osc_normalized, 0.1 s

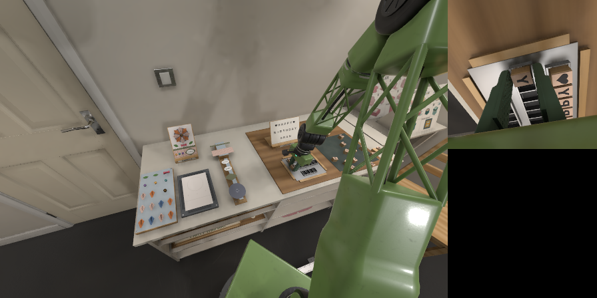R 620 170 21, 0 0 -100, 67 74 -1, 30. Base. Camera 8 237 687, 59 36 -73, 52 -85 0

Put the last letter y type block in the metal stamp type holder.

[0.000, 0.000, 0.000, 0.000, 0.000, 0.000, 0.27, 0.000, 0.000, 0.000]
